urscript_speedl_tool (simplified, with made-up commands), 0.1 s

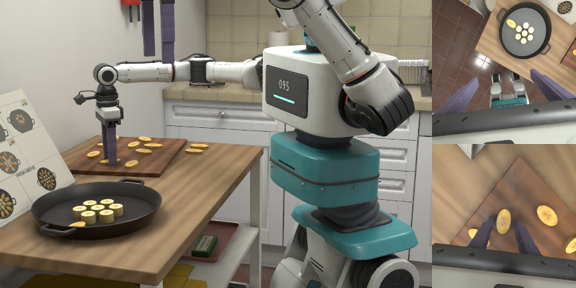R -327 524 1778, 0 100 1, -39 -1 92, 49. L -123 151 1293, 0 100 0, -37 0 93, 128. Base. Camera 556, 0 26 97, 100 1 0

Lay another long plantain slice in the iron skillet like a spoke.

right: speedl(in_tool([0.000, 0.000, 0.000, 0.00, 0.00, 0.00]), a=5)
right: rq_move(195)
left: speedl(in_tool([0.000, 0.000, 0.000, 0.00, 0.00, 0.00]), a=5)
left: rq_move(0)
set_base([0.000, 0.000, 0.00])
